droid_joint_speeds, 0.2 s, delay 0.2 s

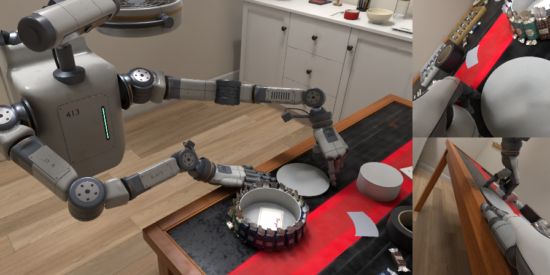R joints 63 -15 -90 77 25 -45 49, 371 310 707, 17 29 -94, 49 81 33, 30, tips 55 104 74, 27 144 97, 5 154 102, -18 145 97, -40 123 85. L joints 63 64 -41 43 90 -69 -51, 503 521 763, 3 6 -100, -94 33 -1, 57, tips 15 4 124, 15 -93 127, 6 -44 74, -10 -40 66, -20 -36 58. Torso joints 380. Camera 932 -272 1423, -65 53 -54, 63 78 0

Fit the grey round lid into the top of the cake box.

[0.00, -0.01, 0.00, -0.01, 0.00, 0.01, 0.00, 0.71, 0.000, 0.000, 0.000, -0.001, 0.002, -0.005, -0.001, 0.001, -0.007, 0.000, 0.000, 0.000, 0.000, 0.000, 0.000, -0.05, 0.04, 0.01, 0.09, 0.02, 0.02, 0.05, 0.42, 0.000, 0.000, 0.000, 0.001, 0.021, 0.010, 0.000, 0.000, 0.000, 0.000, 0.000, 0.000, 0.000, 0.000, 0.000, 0.000]
